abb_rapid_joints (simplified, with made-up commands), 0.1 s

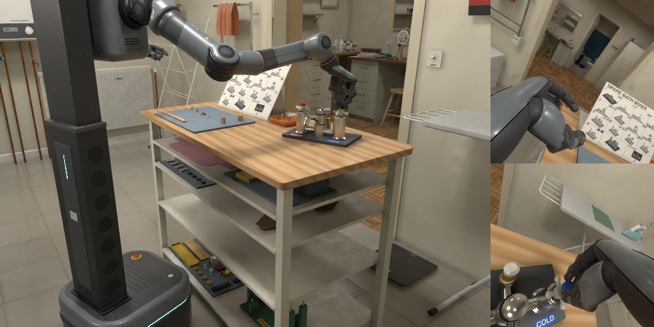R joints 9 53 8 77 32 -65 31, 537 -662 1002, -2 0 -100, 76 -65 -2, 11, tips 17 30 124, 25 59 125, 6 56 125, -14 43 56. L joints 0 71 -2 96 130 -37 12, 587 358 1109, 19 -91 -38, -98 -21 0, 19, tips 17 -22 124, 26 -71 125, 6 -44 75, -13 -40 67. Torso joints 780. Base. Camera -808 -1314 1288, 73 60 -34, 63 -78 -1
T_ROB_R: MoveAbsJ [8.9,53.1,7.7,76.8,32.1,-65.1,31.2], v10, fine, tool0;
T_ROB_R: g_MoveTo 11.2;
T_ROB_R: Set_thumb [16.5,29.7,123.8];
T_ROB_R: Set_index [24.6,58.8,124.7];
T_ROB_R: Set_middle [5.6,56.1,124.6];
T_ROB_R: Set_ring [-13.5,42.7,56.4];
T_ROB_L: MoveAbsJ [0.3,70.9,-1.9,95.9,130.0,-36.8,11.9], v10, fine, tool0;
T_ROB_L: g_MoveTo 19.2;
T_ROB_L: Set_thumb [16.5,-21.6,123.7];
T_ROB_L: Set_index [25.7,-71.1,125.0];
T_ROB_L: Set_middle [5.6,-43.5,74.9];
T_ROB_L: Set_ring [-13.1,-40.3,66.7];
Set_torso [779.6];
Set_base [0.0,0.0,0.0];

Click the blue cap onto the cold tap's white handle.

T_ROB_R: MoveAbsJ [8.9,52.9,7.5,76.5,31.9,-64.7,31.2], v20, fine, tool0;
T_ROB_R: g_MoveTo 0.1;
T_ROB_R: Set_thumb [18.5,46.8,118.8];
T_ROB_R: Set_index [23.6,49.8,121.7];
T_ROB_R: Set_middle [5.6,48.1,121.6];
T_ROB_R: Set_ring [-13.4,42.4,56.8];
T_ROB_L: Set_thumb [16.7,-20.8,123.5];
T_ROB_L: Set_index [26.0,-71.6,124.8];
T_ROB_L: Set_middle [5.6,-43.5,75.0];
T_ROB_L: Set_ring [-13.2,-39.8,66.3];
